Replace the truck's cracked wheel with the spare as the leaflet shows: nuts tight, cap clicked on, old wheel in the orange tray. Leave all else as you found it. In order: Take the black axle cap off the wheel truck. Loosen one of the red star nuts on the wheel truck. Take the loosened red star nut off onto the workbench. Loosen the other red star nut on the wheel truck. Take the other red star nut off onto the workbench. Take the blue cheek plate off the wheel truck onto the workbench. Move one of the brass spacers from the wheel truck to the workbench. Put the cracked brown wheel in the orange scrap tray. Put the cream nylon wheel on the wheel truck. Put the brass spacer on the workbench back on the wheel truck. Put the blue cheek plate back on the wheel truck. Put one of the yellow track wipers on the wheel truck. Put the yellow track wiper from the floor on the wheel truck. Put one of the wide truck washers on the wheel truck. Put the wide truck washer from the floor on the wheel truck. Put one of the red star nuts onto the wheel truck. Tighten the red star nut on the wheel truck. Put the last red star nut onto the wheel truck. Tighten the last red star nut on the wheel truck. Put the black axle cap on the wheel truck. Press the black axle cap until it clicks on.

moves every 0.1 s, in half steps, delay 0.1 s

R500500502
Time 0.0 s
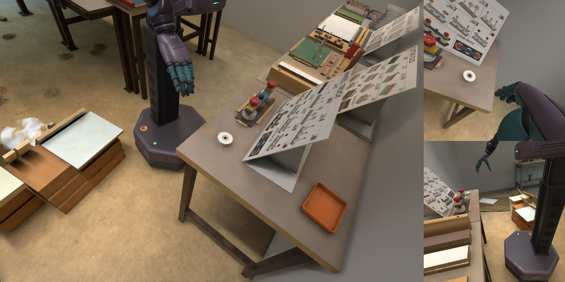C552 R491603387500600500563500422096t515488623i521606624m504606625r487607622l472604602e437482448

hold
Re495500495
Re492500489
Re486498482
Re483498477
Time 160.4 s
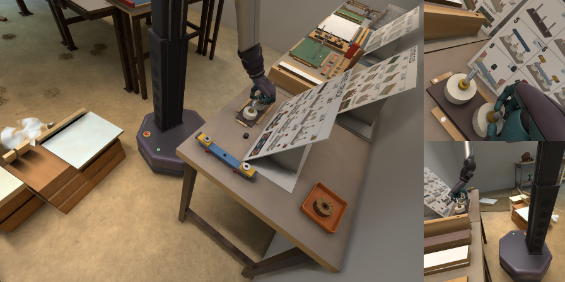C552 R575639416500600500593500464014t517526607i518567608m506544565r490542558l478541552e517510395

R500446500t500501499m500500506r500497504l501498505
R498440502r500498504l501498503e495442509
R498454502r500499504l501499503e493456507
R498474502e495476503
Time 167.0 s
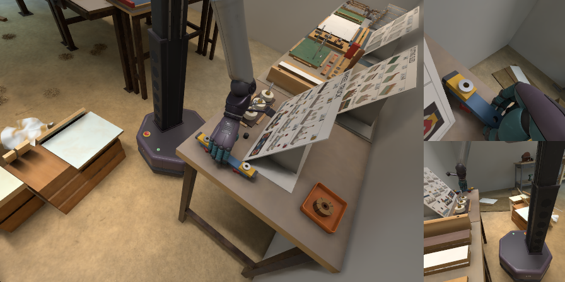C552 R535643345510599492458497410025t516527624i521568626m504565625r487562622l472562609e502515391

R500490502r501495498
R500482502
R500474502t502528490
R498454500
R498430500
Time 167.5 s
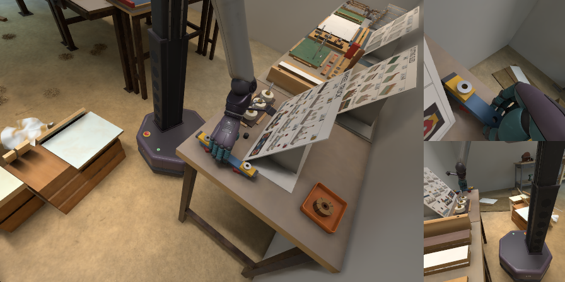C552 R535641345510599492458497409024t516527624i521567626m504565625r488562622l472562609e501513391

R500404502500496500500e480416509
R501384506500486500500e476402515
R508382517500472500500e469394522
R519388537500454500500e470394528
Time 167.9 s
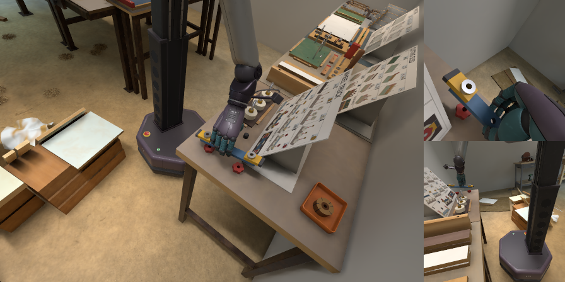C552 R535628345510599493460497408024t516527624i521567626m504565625r488560621l472562609e499501393

R533408561500442500500e472410528
R547428582500438500500e478432525
R557450597500440500500t500528490m501492497r500497499e485452520
R564468604502444500500e494472513
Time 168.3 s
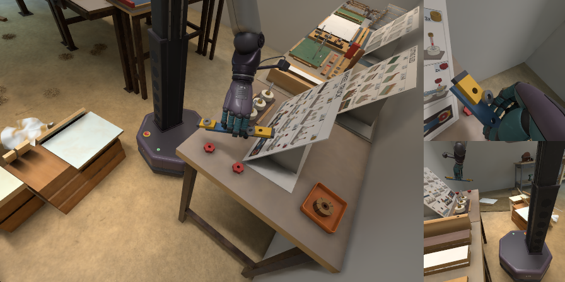C552 R540612353512599495489497401024t516527624i521567626m504566625r488560621l472562609e494485397

R565482609502448500500
R565492609500450500500
R565500609500452500500
R565506609500454498500
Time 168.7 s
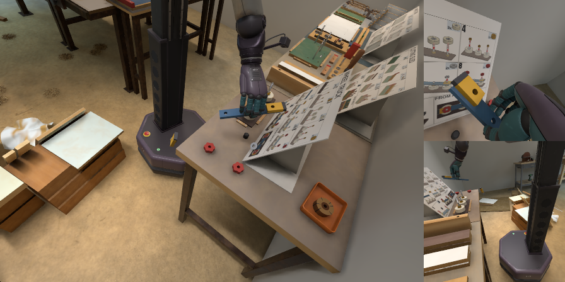C552 R551608371512599500520497402024t515527624i521567626m504566625r488560621l472562609e493481399

R565510609500454498500e527526492
R565516609500454500500e528532488
R565518609500452500500e536536489
R563524608502448500500e544538492
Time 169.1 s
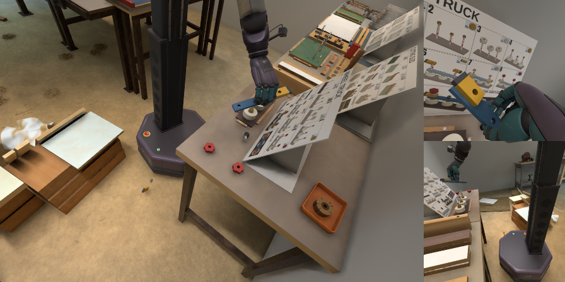C552 R563610389512599503546497411024t515527624i521567626m504566625r488560621l472562609e498484398

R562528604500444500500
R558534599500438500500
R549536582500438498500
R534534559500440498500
